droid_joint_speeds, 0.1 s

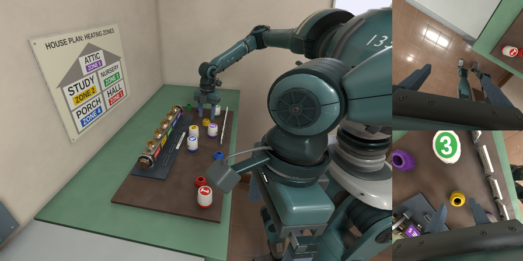R joints 68 77 -91 107 -102 71 -28, 380 -397 62, 0 0 -100, -86 51 0, 49. L joints -33 130 28 123 -67 64 -132, 370 270 236, 0 0 -100, 0 -100 0, 110. Torso joints 492. Base. Camera 488 437 520, -6 -84 -54, -100 7 0

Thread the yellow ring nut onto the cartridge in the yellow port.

[0.23, -0.09, -0.48, -0.11, -0.02, -0.26, 0.03, 0.55, 0.00, 0.00, 0.00, 0.00, 0.00, 0.00, 0.00, 0.00, -0.001, 0.000, 0.000, 0.00]
